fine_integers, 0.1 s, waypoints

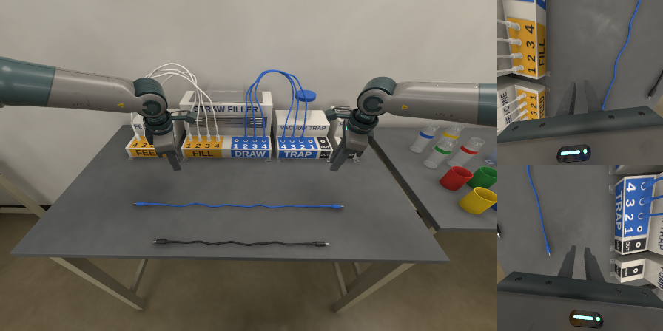R 634 -279 112, 16 4 -99, 96 -26 14, 22. L 626 255 112, 19 5 -98, -93 -32 -20, 22. Base. Camera 139 1 569, 73 1 -69, 2 -100 0
63375,-27917,11210,24297,18715,2353,2173,62616,25480,11202,-24261,17325,-1822,2176,0,0,0

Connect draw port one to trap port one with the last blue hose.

59375,-27994,10210,22262,19428,-1199,2173,58521,30403,10202,-21901,18456,1977,2176,14,65,-8
